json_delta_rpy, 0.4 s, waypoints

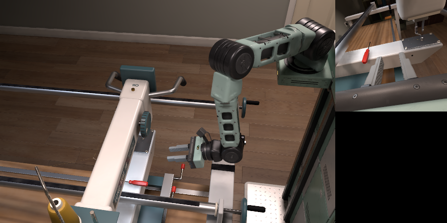R 671 211 259, 96 1 -28, 1 -100 0, 34. Camera 511 971 1275, 15 -68 -71, -98 -17 -4

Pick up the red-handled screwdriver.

{"arm": {"position": {"x": 6.9, "y": 14.6, "z": -10.6}, "rotation": {"roll": 2.1, "pitch": -2.3, "yaw": 2.4}, "grip": 0.36}}
